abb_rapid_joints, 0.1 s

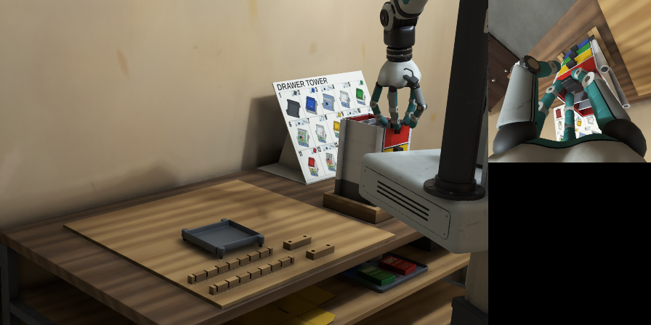R joints 12 26 101 -10 50 -27, 594 -149 1049, 3 -14 -99, 93 36 -3, 54, tips 0 -36 147, 17 -5 152, 21 28 147, -20 28 147, -19 -4 152. Torso joints 745. Base. Camera -932 890 1447, 89 -37 -28, -37 -93 5
MoveAbsJ [12.2,26.4,100.6,-9.9,50.2,-27.2], vmax, fine, tool0;
g_MoveTo 54.4;
Set_thumb [0.0,-36.2,147.1];
Set_index [16.8,-5.2,151.7];
Set_middle [20.5,27.9,146.8];
Set_ring [-20.4,28.3,146.8];
Set_little [-18.8,-4.1,152.3];
Set_torso [744.8];
Set_base [0.0,0.0,0.0];

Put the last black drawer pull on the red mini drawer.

MoveAbsJ [14.3,28.3,97.3,-4.5,54.0,-32.9], vmax, fine, tool0;
g_MoveTo 54.3;
Set_thumb [0.0,-36.3,147.1];
Set_index [7.5,-4.2,147.9];
Set_middle [20.3,27.6,146.8];
Set_ring [-20.4,28.4,146.8];
Set_little [-9.1,-3.3,148.6];
Set_base [-0.1,-0.2,0.0];
